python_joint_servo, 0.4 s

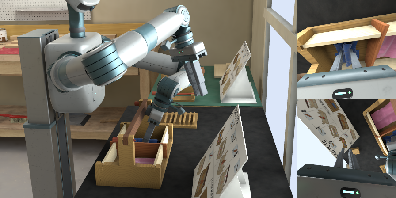R joints 117 56 -91 117 -82 94 -163, 562 -298 1143, 31 0 -95, -67 71 -22, 18. L joints 76 3 -90 109 99 -88 -75, 331 -99 859, -39 1 -92, -2 -100 -1, 28. Torso joints 670. Base. Camera 597 -1639 1559, -15 94 -31, 99 15 -3
right.servo_j([2.046, 0.974, -1.581, 2.046, -1.436, 1.641, -2.853])
right.gripper.move(0.018)
left.servo_j([1.330, 0.058, -1.566, 1.908, 1.726, -1.543, -1.311])
left.gripper.move(0.028)
torso.move(0.670)
base.move(0.000, 0.000, 0.000)

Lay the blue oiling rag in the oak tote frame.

right.servo_j([2.047, 0.973, -1.581, 2.045, -1.435, 1.641, -2.854])
left.servo_j([1.330, 0.062, -1.567, 1.904, 1.720, -1.543, -1.320])
left.gripper.move(0.050)
